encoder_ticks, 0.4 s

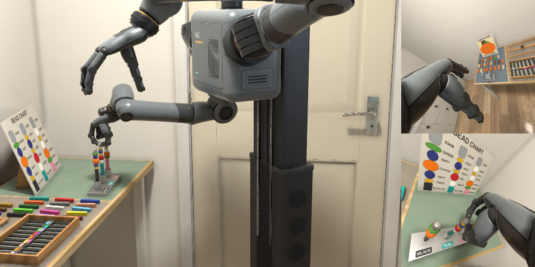R joints -27 13 3 124 -20 -79 65, 360 -449 154, 5 -4 -100, 41 -91 5, 3, tips 17 32 107, 25 58 109, 6 45 63, -14 42 56. L joints 77 118 -64 128 -87 56 -143, 464 276 471, 6 -1 -100, -100 0 -6, 96, tips 17 13 122, 29 -106 123, 6 -107 125, -18 -107 121. Torso joints 804. Base. Camera 723 1416 639, -36 -90 -23, -93 38 -2
1744,2196,2080,3462,1819,1154,2784,3,17,32,107,25,58,109,6,45,63,-14,42,56,2922,3388,1323,3501,1058,2683,417,96,17,13,122,29,-106,123,6,-107,125,-18,-107,121,804,0,0,2048

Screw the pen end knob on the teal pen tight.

1905,2162,2062,3339,1696,845,3111,0,18,35,106,25,55,107,6,45,63,-13,42,57,2922,3389,1323,3502,1058,2683,418,96,17,13,122,29,-106,123,6,-107,125,-18,-107,121,804,0,0,2048
